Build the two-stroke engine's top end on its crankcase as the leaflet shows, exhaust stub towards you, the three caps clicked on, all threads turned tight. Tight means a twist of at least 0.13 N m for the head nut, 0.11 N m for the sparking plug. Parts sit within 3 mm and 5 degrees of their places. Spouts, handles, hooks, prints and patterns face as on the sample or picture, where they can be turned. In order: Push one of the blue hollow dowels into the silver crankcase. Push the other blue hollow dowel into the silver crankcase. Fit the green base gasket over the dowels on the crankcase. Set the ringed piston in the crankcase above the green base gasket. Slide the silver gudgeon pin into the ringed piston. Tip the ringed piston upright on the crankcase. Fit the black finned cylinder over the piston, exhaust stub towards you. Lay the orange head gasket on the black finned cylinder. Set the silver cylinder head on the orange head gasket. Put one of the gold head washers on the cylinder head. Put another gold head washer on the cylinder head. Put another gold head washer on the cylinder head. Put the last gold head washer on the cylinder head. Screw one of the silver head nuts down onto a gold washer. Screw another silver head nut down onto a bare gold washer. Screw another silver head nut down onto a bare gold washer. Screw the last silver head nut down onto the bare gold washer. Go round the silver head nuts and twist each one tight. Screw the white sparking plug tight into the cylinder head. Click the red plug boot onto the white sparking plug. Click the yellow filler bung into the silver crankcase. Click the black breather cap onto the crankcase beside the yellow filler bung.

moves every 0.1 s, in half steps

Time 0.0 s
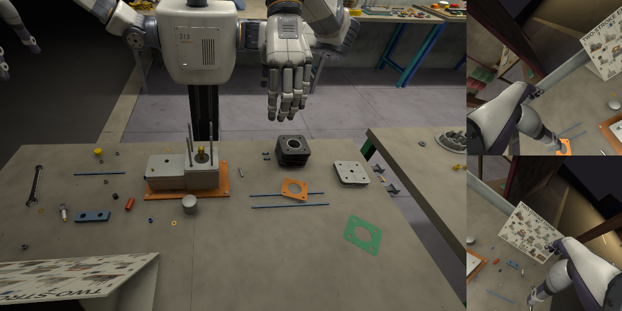C546 R399549356500600500508500400096t515488623i521606624m504606625r487607622l472604602e357515452 L521557346500600500492500600096t515512623i521394624m504394625r487393622l472396602e575551416

hold
R498500500
R493500503500502500500
R483498505498504498500
R470498509499508496500
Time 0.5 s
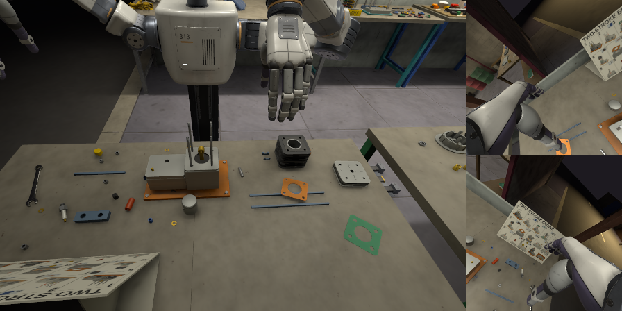C546 R397549357501600500506500400096t515488623i521606624m504606625r487607622l472604602e356515453 L521557346500600500492500600096t515512623i521394624m504394625r487393622l472396602e575551416

R457498512499512496500
R448498517497514493500e478514532
R441500522498516491500e472520540
R436504525498516489500e468528541
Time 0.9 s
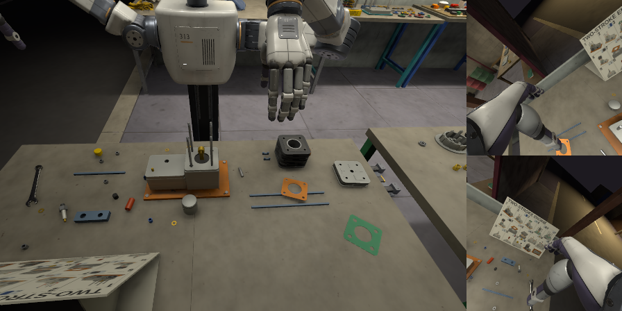C546 R385549361506600497495498400096t515488623i521606624m504606625r487607622l472604602e350519459 L521557346500600500492500600096t515512623i521394624m504394625r487393622l472396602e576551416

R432510528496518489500e466536542
R429518530496520487500e463544544
R433524530499518484500e462550540
R438532529499518482500e463558536
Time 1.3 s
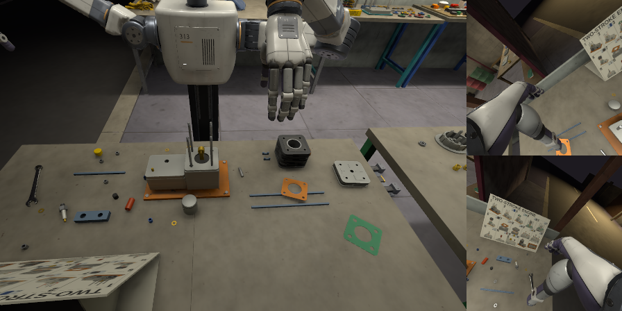C546 R371553367517598494481497402096t515488623i521606624m504606625r487607622l472604602e343528469 L521557346500600500492500600096t515512623i521394624m504394625r487393622l472396602e576551416

R446540527500516480500e464566532
R459546523500514480500e465572524
R474552518502512478500e469576515
R490556510502508478500e473580503
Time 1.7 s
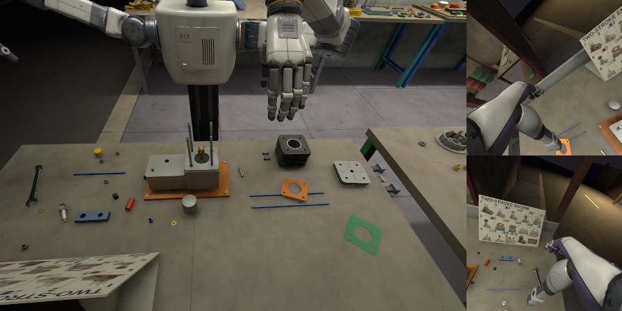C546 R364563371532594491471501404096t515488623i521606624m504606625r487607622l472604602e335544474 L521557346500600500492500600096t515512623i521394624m504394625r487393622l472396602e576551416

R506556501502504478500e477580494
R523554494502500480500e481580480
R541552489504496480500e485580469
R558544484503494482500e492572458
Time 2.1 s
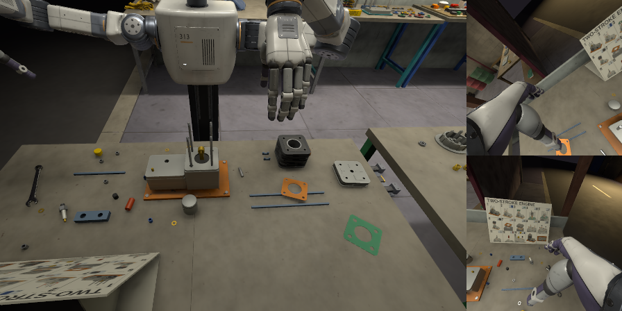C546 R371573370546588493472507404096t515488623i521606624m504606625r487607622l472604602e331561471 L521557346500600500492500600096t515512623i521394624m504394625r487393622l472396602e575551416

R570536483503490486500e495564448
R583528481500488488500e503562440
R591518480499486492500e508548434 Le502498502
R595510483499484494500e513532431
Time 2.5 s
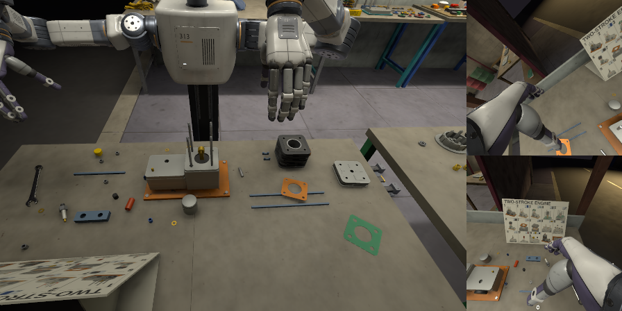C546 R387579366553585498481509402096t515488623i521606624m504606625r487607622l472604602e331573459 L521557346500600500492500600096t515512623i521394624m504394625r487393622l472396602e576551416

R605502485498482498500e516522426
R606498487498482502500e520512424
R595492493495484503500e523504433
R590488498495484505500e524496435
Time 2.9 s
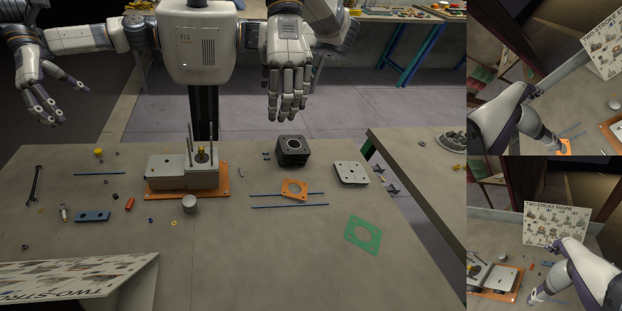C546 R409578364552585503494507400096t515488623i521606624m504606625r487607622l472604602e336576443 L521557346500600500492500600096t515512623i521394624m504394625r487393622l472396602e576551416

R581488503495484507500e525488442
R575488504495486507500e524484447
R566488506495488507500e523482455
R558488507495490507500e519482461
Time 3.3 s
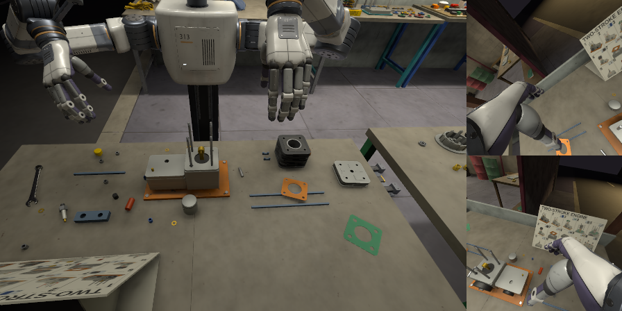C546 R423576365547588504503503400096t515488623i521606624m504606625r487607622l472604602e341573432 L521557346500600500492500600096t515512623i521394624m504394625r487393622l472396602e576551416

R548490507495492507500e520482471
R537494507495494507500e514482478
R528494505497496506500e512488482
R518496503e508492487
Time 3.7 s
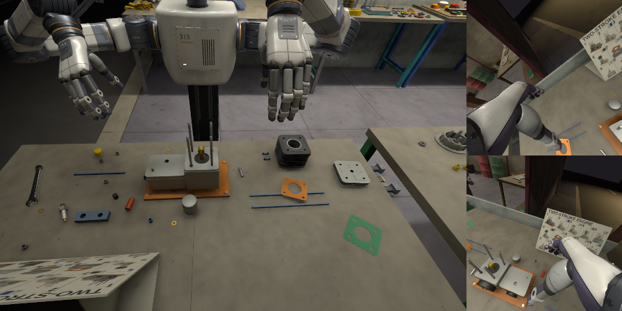C546 R432574367542590503507500400096t515488623i521606624m504606625r487607622l472604602e344570427 L521557346500600500492500600096t515512623i521394624m504394625r487393622l472396602e576551416

R510498502500498502500e503494494
hold
hold
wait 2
Rm500497500
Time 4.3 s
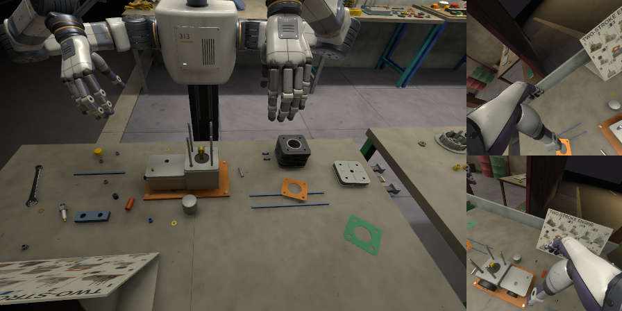C546 R432574367542591504508500400096t515488623i521606624m504606625r487607622l472604602e345569426 L521557346500600500492500600096t515512623i521394624m504394625r487393622l472396602e576550416

Ri498500500m500480498r500487501l500497502
Ri496500500m500453483r500460494l502476507
Ri495500500m502445459r502440468l506444494
Rm503463455r503451451l507441464
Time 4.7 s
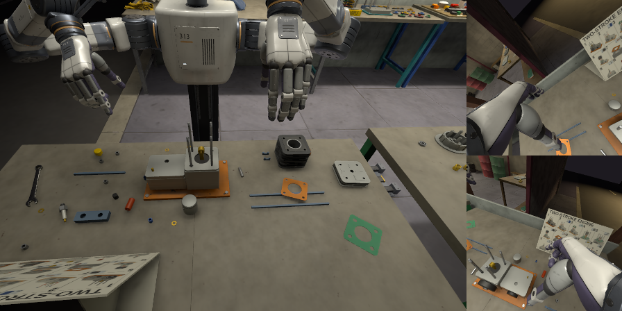C546 R432574367542591503508500400078t515488623i517606624m504557605r487562612l474573609e345569426 L521557346500600500492500600096t515512623i521394624m504394625r487393622l472396602e576550416

Ri498500500m502487469r502478455l504465454
Rr501496477l501493469
Rl500501487
Rt500502501i500498501r500501497
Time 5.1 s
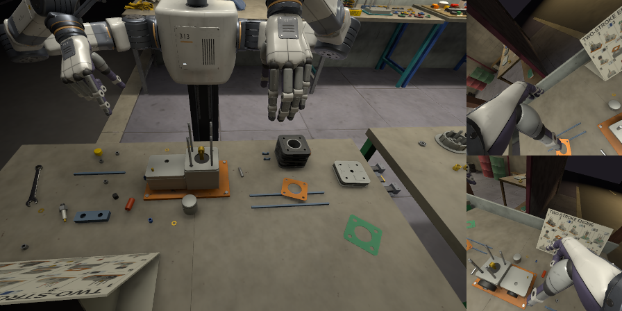C546 R432574367542591503508500400072t515488623i515605624m506544575r490540568l478539562e345569426 L521557346500600500492500600096t515512623i521394624m504394625r487393622l472396602e576550416

R500530502t500512501i500489501 L506514509498510502500
R499570504i500488501 L514534521496524501500
R501596504t500512501i500488498 L519546528493534503500
R501604504i500488488 L521548530491536502500
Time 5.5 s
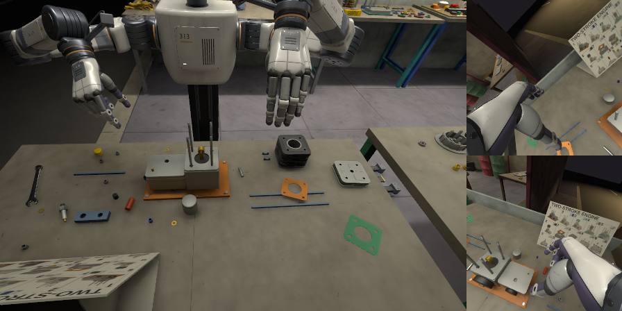C546 R432589367542591504508500400049t515502625i515589624m506544575r490541566l478539560e342573429 L524564350498600496510504599096t515512623i521394624m504394625r487393622l472396602e583557420

R499604504t500504497i501487483 L521548530491536502500
R499604506t500506492i501490486 L519548530493536503500
R499604506t500511485i501490494 L519548528493536503500
R501604504t501510485i501490499 L521548528493534503500
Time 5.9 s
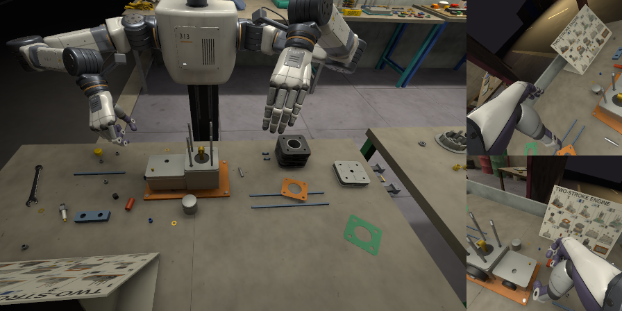C546 R432611369542591504508500400031t516513614i517573608m506544575r490541566l478539560e340580435 L528574356495600491536510593096t515512623i521394624m504394625r487393622l472396602e594567429

R499602504t501510490i501489500e493524517 L521548530493534505500
R499602504t501510496i501495500e496518511 L521548530493536503500
R499602504t501510498i501497500e496522509 L521548528493536503500
R499602504t500504499i500498499l500500499 L521548528493534503500
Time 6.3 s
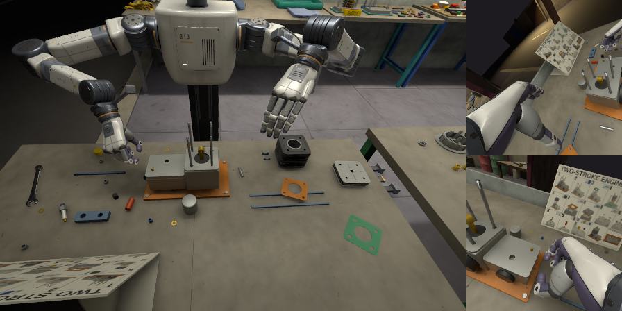C546 R432630369542591504508500400016t517523607i518566608m506544574r490541566l479539560e339585437 L532583362491599488556515582096t515512623i521394624m504394625r487393622l472396602e601575440

R499598504t500503498i501492497m500500498r500500498l500501498 L515534519495524503500
R501592504498500498500t500502500i500499500m500499500r500499500l501500500
R500566502t501503500m500500501r500500501 L500502500500502500500
R498528500t500503500i500499500m500500501r500500501l501500500
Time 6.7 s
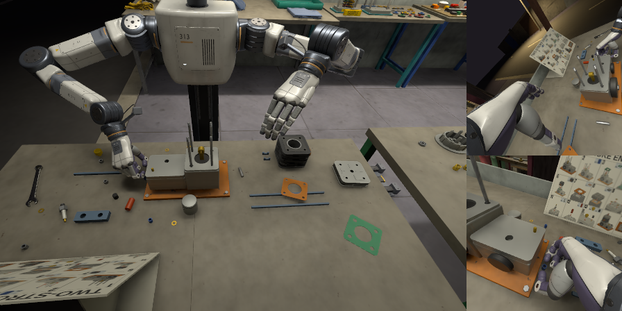C546 R432649370543590503508500400011t517527606i518563607m506543574r490540566l479539560e340592438 L534588364489598487564517575096t515512623i521394624m504394625r487393622l472396602e604577445

Rt500502500i499502500
R502498500
hold
R499508492502504502500
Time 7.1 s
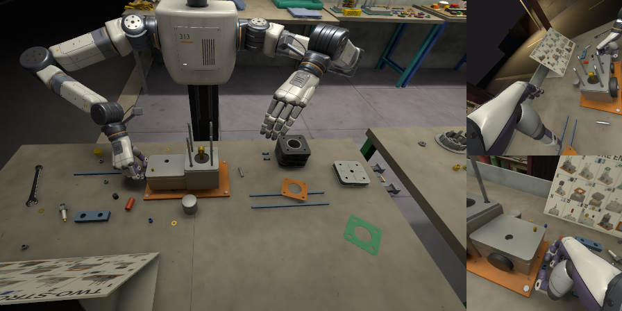C546 R432649370543590503508500400010t517529606i518565607m506543574r490540566l479539559e340592438 L534588364489599487564517575096t515512623i521394624m504394625r487393622l472396602e604577445

R500520480502508502500
R502528480500508502500
R502528490
R500524498
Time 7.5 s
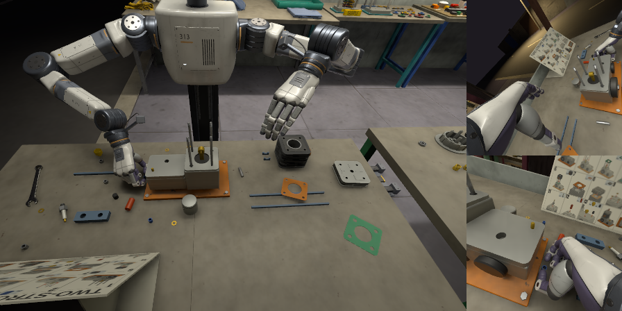C546 R433654367542591502504500400010t517529606i518565607m506543574r490540566l479539559e342595435 L534588364489599487564517575096t515512623i521394624m504394625r487393622l472396602e604577445

R500522500
R500516500
hold
hold
R500500500t500504501i501495501
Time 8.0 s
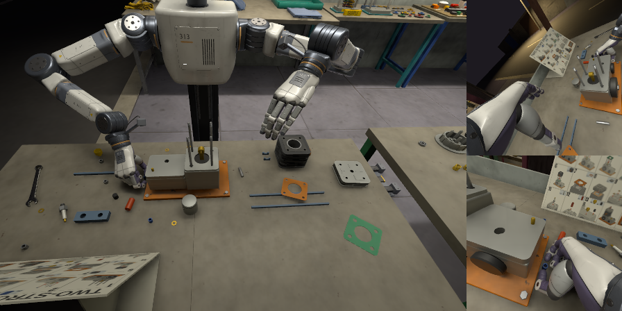C546 R432657367542591501504500400010t518530606i518565607m506543574r490540566l479539559e343596435 L534588364489599487564517575096t515512623i521394624m504394625r487393622l472396602e604577445

R500496500
Rt500504500i501495500
Ri500494500
Rt500502500i500495500
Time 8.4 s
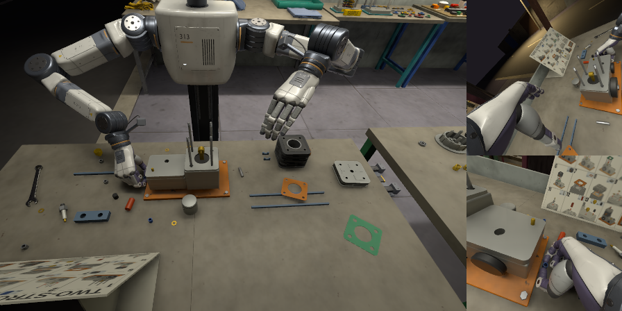C546 R432656367542591501504500400003t518534606i519560608m506543574r490540566l479539559e343596435 L534588364489599487564517575096t515512623i521394624m504394625r487393622l472396602e604577445

Rt500502500i501495500
Rt500500499i500498498m500500499
Rt501502498i501497497m500500497r500500497l500500498
hold
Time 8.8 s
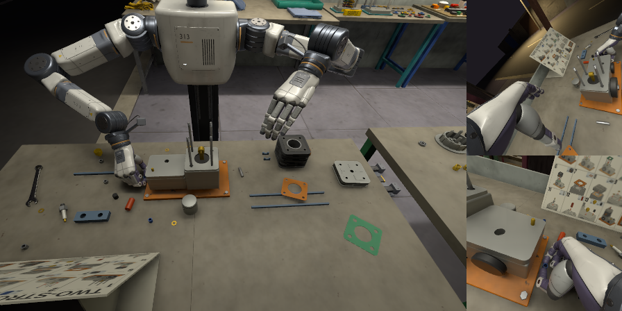C546 R432656367542591501504500400001t518533606i519556608m506543573r490540565l479539559e343596435 L534588364489599487564517575096t515512623i521394624m504394625r487393622l472396602e604577445

Rt501505498i501496498m500500497r500500497l500500497
Rt500504499m500500497r500500497
Rm500500497r500500497l501501498
Rm500500497r500500497l501501498
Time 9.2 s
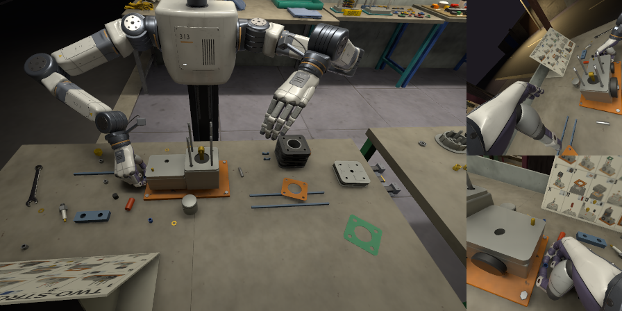C546 R432656367542591501504500400000t518534606i519556608m507543570r490540562l479539556e343596435 L534588364489599487564517575096t515512623i521394624m504394625r487393622l472396602e604577445

R500496500
R500474500t500504498m500500497r500501497l500500498
R500446500
R500418500500494500500
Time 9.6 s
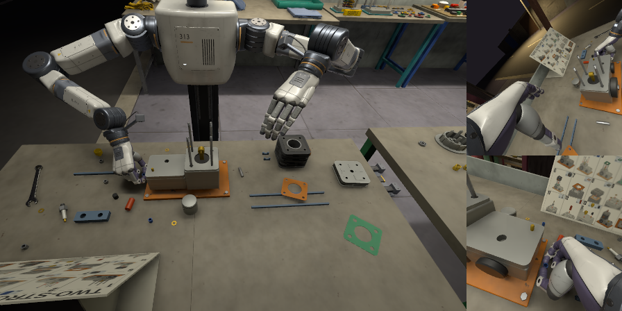C546 R432651367542591501504500400000t518535606i519556608m507544566r490541558l479540553e342594436 L534588364489599487564517575096t515512623i521394624m504394625r487393622l472396602e604577445

R500400500500488500500m500501498r500501499l500501499
R500392498502486500500e490454498
R500390498502486500500e492456497
R509390498500486498500r499501499e498462491
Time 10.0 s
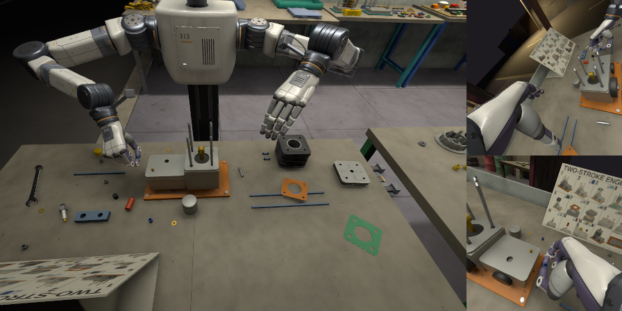C546 R432629367541591505513500401001t518535606i519556608m507545564r490542557l478541552e340585435 L534588364489599487564517575096t515512623i521394624m504394625r487393622l472396602e604577445

R517394497500484498500e506468481
R536398492500484500500
R555408490500484500500
R576424486500484500500
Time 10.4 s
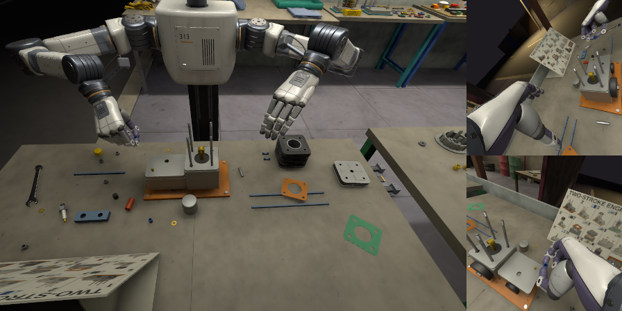C546 R439607366541591510524500403001t518535606i519556608m507545564r490542557l478541552e344580428 L534588364489599487564517575096t515512623i521394624m504394625r487393622l472396602e604577445

R588440484500484500500
R599456484500484500500
R605464483500486500500e580484419
R607468481500486500500e583480426
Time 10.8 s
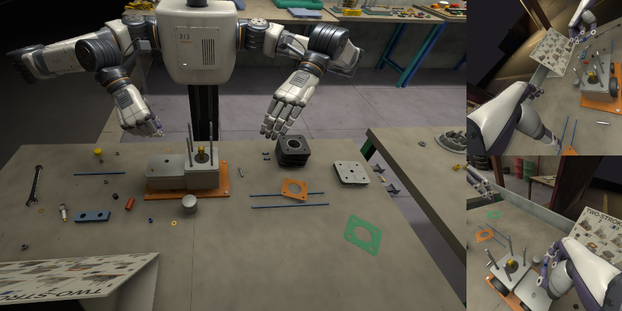C546 R459597362539591515535500406001t518535606i519556608m507545564r490542557l478541552e359577410 L534588364489599487564517575096t515512623i521394624m504394625r487393622l472396602e604577445

R601474482500486500500
R571500489
R538520493498496498500
R513522498
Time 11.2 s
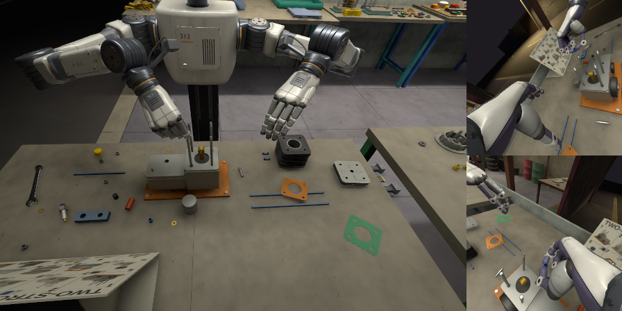C546 R475596360538591518541500409001t518535606i519556608m507545564r490542557l478541552e371576401 L534588364489599487564517575096t515512623i521394624m504394625r487393622l472396602e604577445

hold
R500502500500500500500
hold
R500500500
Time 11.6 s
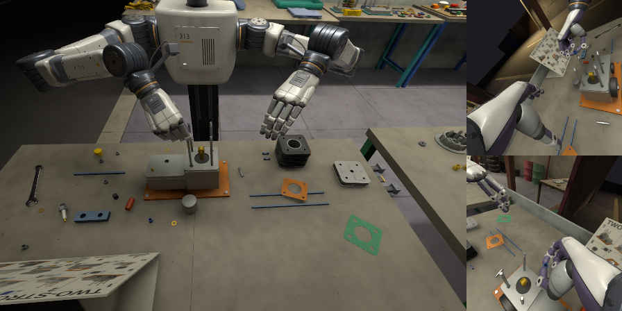C546 R476597360538591518542500409001t518535606i519556608m507545564r490542557l478541552e371577401 L534588364489599487564517575096t515512623i521394624m504394625r487393622l472396602e604577445

R498504502494500497500
R497508504491500492500
R499512504
R500512502
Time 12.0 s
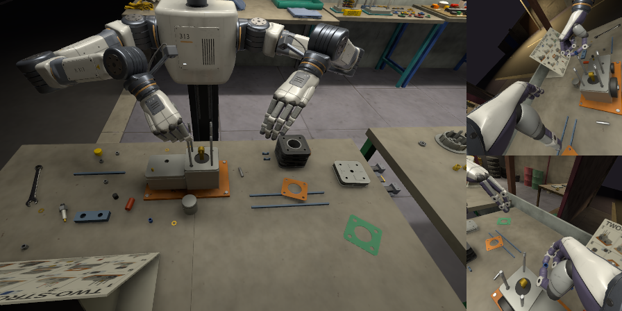C546 R475598360541590514542495409001t518535606i519556608m507545564r490542557l478541552e369579402 L534588364489599487564517575096t515512623i521394624m504394625r487393622l472396602e604577445

R500512500
R500510500
R500506500498500500500
hold
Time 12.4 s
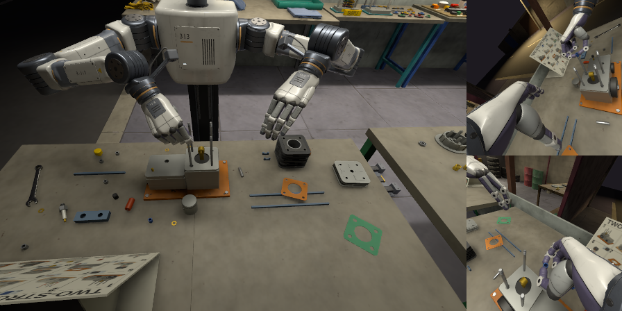C546 R476600360541590514542495409001t518535606i519556608m507545564r490542557l478541552e369580403 L534588364489599487564517575096t515512623i521394624m504394625r487393622l472396602e604577445

hold
R500504500t501502499i500497499
R500508500m500500502r500500502l500500501
R500512500m500500503
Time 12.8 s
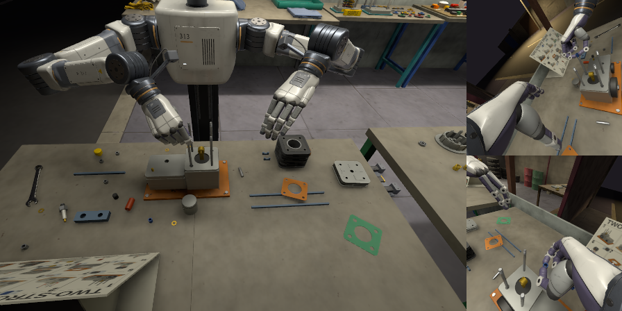C546 R476601360541590513542494409001t518535606i519556608m507544564r490542557l478541552e369581403 L534588364489599487564517575096t515512623i521394624m504394625r487393622l472396602e604577445

R500512500t500501500r500499503l501499502
R500514500m500500502
R500518500
R500524500
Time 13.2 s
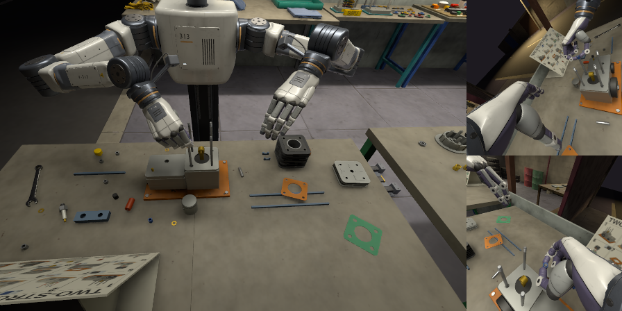C546 R476604360541590513542494409001t519534606i519556608m507544567r490541560l479540554e369582403 L534588364489599487564517575096t515512623i521394624m504394625r487393622l472396602e604577445

R500530500
R500542500
R500550500t500502499
R498554500t500503499e495518507
